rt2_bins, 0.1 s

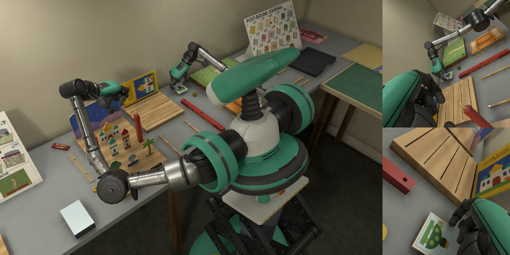R 701 -153 21, 11 0 -99, 2 100 0, 33, tips 15 14 111, 15 80 112, 7 44 64, -10 43 58, -22 41 52. L 480 287 266, 6 -26 -96, -23 94 -27, 17, tips 17 -24 107, 17 -69 108, 6 -43 74, -10 -41 66, -21 -39 60. Base. Camera -374 664 992, 56 -47 -68, -65 -76 0

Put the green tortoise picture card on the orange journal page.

0 128 128 128 128 128 128 206 128 128 128 128 128 128 128 128 128 128 128 128 128 128 128 128 128 128 128 128 128 209 128 128 128 128 128 128 128 128 128 128 128 128 128 128 128 128 128 128
